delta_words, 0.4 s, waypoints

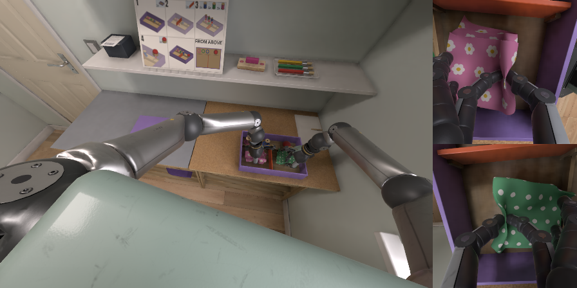R 403 751 352, -22 97 3, 15 0 99, 0, tips 0 -9 147, 23 78 145, 0 8 148, -23 77 145. L 225 753 375, 21 98 -4, -15 -1 -99, 0, tips 0 9 146, 23 -77 145, 0 -9 148, -23 -78 145. Base. Head 19 57. Camera 798, 0 84 54, 100 0 0

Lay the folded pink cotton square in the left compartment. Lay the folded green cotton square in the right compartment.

R down 2 near 1 tipnear 1t500516493i500500500m500478489r500500500 L down 2 near 1 tipaway 0t500486493i500500500m500522489r500500500 B500500500
